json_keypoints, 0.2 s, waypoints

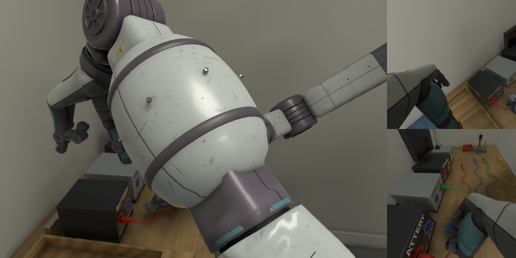R 727 144 47, 51 30 -81, 9 -95 -30, 0, tips 24 43 133, 27 70 136, 9 56 78. L 730 335 334, 0 0 -100, -100 0 0, 83, tips 21 14 152, 22 -126 154, 8 -54 93. Base. Camera 394 717 594, 30 -85 -43, -95 -32 -3
{"right": {"points": [666.4, 107.8, 143.7, 726.4, 153.5, 49.9, 728.3, 134.5, 44.0], "thumb": [24.3, 43.4, 133.1], "index": [27.1, 70.2, 135.7], "middle": [8.9, 56.3, 78.3]}, "left": {"points": [729.8, 335.2, 454.1, 678.1, 335.3, 334.1, 781.3, 335.3, 334.1], "thumb": [21.4, 13.7, 151.9], "index": [21.8, -125.5, 154.1], "middle": [8.2, -54.2, 93.4]}, "base": [0.0, 0.0, 0.000]}

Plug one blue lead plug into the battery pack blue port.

{"right": {"points": [678.5, 112.2, 142.1, 739.6, 156.9, 48.5, 741.2, 137.5, 42.4], "thumb": [29.1, 65.8, 120.8], "index": [32.5, 48.3, 120.7], "middle": [8.9, 55.5, 78.0]}, "left": {"points": [729.7, 335.0, 453.9, 677.9, 335.0, 334.0, 781.3, 335.0, 333.9], "thumb": [21.3, 13.5, 151.9], "index": [21.6, -129.5, 152.5], "middle": [8.2, -54.2, 93.3]}, "base": [0.0, -0.1, 0.000]}
